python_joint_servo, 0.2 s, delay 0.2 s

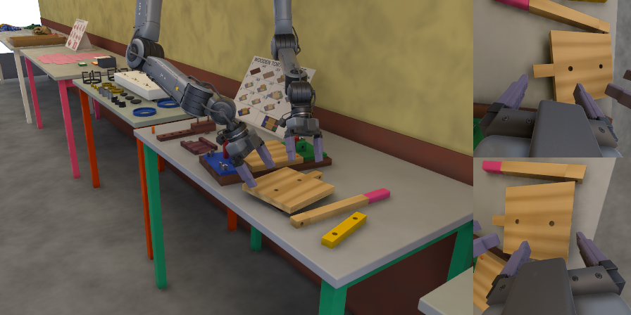R joints 10 18 -16 73 -42 -37 37, 517 -176 901, 37 36 -86, 39 -90 -21, 94. L joints 5 0 -31 75 0 -49 28, 499 9 901, 47 -23 -85, -12 -97 20, 94. Torso joints 666. Base. Camera 1414 -837 1407, -78 50 -38, 54 84 0
right.servo_j([0.175, 0.315, -0.286, 1.270, -0.737, -0.648, 0.643])
right.gripper.move(0.094)
left.servo_j([0.094, 0.001, -0.533, 1.313, -0.007, -0.848, 0.485])
left.gripper.move(0.094)
torso.move(0.666)
base.move(0.000, 0.000, 0.000)

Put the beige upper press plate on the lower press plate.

right.servo_j([0.192, 0.289, -0.332, 1.159, -0.640, -0.582, 0.561])
left.servo_j([0.137, -0.033, -0.546, 1.158, 0.010, -0.756, 0.481])
